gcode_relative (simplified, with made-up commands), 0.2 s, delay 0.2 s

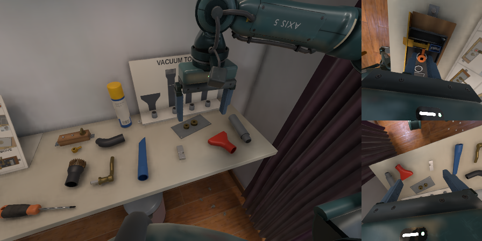R 391 -147 205, 0 0 -100, 0 100 0, 103. L 371 557 36, 0 0 -100, 100 7 0, 26. Base. Head -14 41. Camera 111 -21 443, 73 -19 -66, -25 -97 0

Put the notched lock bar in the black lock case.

T1 G91 G1 X17.8 Y14.8 Z-36.5 A0.0 B0.1 C-0.9 S49.5
T2 G91 G1 X-0.2 Y0.1 Z32.0 A0.2 B-0.1 C0.0 S26.4
